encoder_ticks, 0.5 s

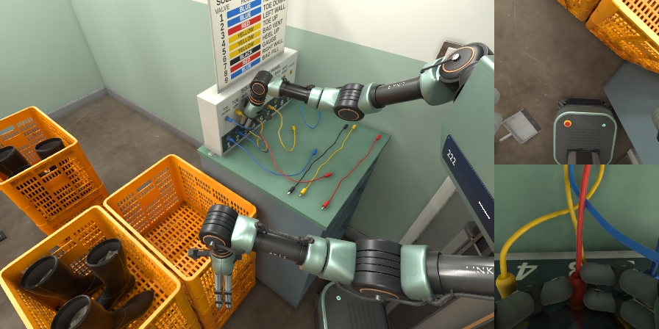R joints 35 33 55 23 -80 -75, 597 -559 72, 22 -15 -96, 55 84 0, 6, tips 0 -12 130, 12 11 131, -12 12 131. L joints 44 -17 54 -12 -99 100, 613 85 87, 0 0 -100, 0 -100 0, 126, tips 0 75 145, 12 -74 147, -12 -74 147. Torso joints 811. Base. Camera 528 388 823, 6 -69 -72, -100 -7 -2
2449,2425,2672,2305,1141,1194,6,0,-12,130,12,11,131,-12,12,131,2546,1855,2668,1908,918,3185,126,0,75,145,12,-74,147,-12,-74,147,811,0,0,2048

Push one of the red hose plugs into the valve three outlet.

2393,2446,2778,2331,1099,1237,19,0,-19,130,12,18,130,-12,17,130,2539,1854,2682,1905,912,3183,126,0,75,145,12,-74,147,-12,-74,147,811,1,0,2048
